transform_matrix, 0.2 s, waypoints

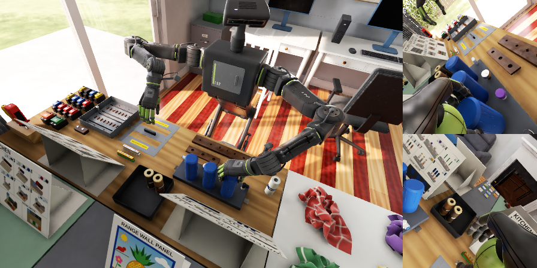R 430 -210 268, 0 -1 -100, 97 26 0, 52, tips 15 13 124, 21 80 126, 4 81 125, -12 81 122, -28 83 109. L 487 211 163, 0 1 -100, 3 100 1, 54, tips 15 -14 124, 21 -82 125, 4 -83 126, -13 -76 121, -28 -78 109. Base. Camera 964 272 891, -63 -29 -72, -46 89 5
right matrix: -0.262 0.965 0.004 0.430 0.965 0.262 -0.010 -0.210 -0.010 0.002 -1.000 0.268; gripper: 0.052; thumb: 0.015 0.013 0.124; index: 0.021 0.080 0.126; middle: 0.004 0.081 0.125; ring: -0.012 0.081 0.122; little: -0.028 0.083 0.109
left matrix: -1.000 0.031 0.003 0.487 0.031 0.999 0.008 0.211 -0.002 0.008 -1.000 0.163; gripper: 0.054; thumb: 0.015 -0.014 0.124; index: 0.021 -0.082 0.125; middle: 0.004 -0.083 0.126; ring: -0.013 -0.076 0.121; little: -0.028 -0.078 0.109
base: 0.000 0.000 0.000

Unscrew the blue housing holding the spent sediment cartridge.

right matrix: -0.268 0.963 0.000 0.431 0.963 0.268 -0.008 -0.210 -0.008 -0.002 -1.000 0.267; ring: -0.012 0.080 0.122
left matrix: -0.827 -0.561 0.004 0.487 -0.562 0.827 -0.002 0.209 -0.002 -0.004 -1.000 0.163; gripper: 0.038; thumb: 0.016 -0.024 0.124; index: 0.020 -0.075 0.125; middle: 0.004 -0.076 0.124; ring: -0.013 -0.075 0.121; little: -0.027 -0.077 0.109
